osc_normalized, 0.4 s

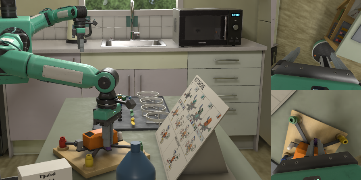R 373 -803 860, 0 0 -100, -59 -80 0, 12. L 417 277 1023, 0 0 -100, 0 -100 0, 110. Base. Camera 158 -2013 1341, 24 94 -24, 97 -25 -1

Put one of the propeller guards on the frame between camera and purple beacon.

[-0.002, -0.003, 0.023, 0.004, 0.001, -0.004, 0.58, -0.001, -0.003, 0.001, 0.000, 0.000, 0.000, -1.00, 0.000, 0.000, 0.000]
